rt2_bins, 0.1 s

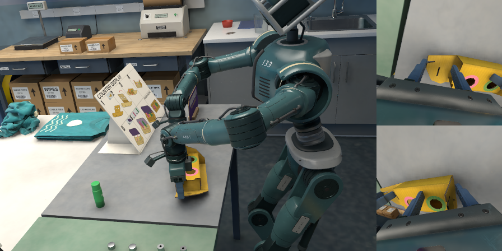R 437 62 52, -1 29 -96, 4 -95 -29, 77. L 430 255 56, 0 -9 -100, 5 -99 9, 60. Base. Camera 309 1267 781, 7 -89 -44, -100 -3 -9

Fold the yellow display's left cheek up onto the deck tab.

0 128 128 128 128 128 128 76 127 134 128 127 129 127 118 128 128 128
